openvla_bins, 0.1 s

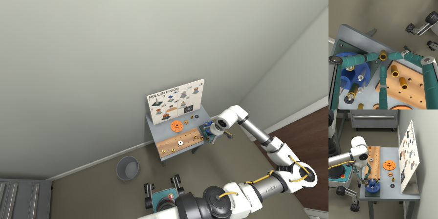R 324 200 890, 1 51 86, -94 28 -16, 25, tips 0 -19 200, 16 9 200, -16 9 200. Base. Camera 1723, -1 -52 -86

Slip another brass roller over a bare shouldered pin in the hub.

128 128 129 128 128 128 36 128 128 128 128 128 128 128 128 128 128 128 128
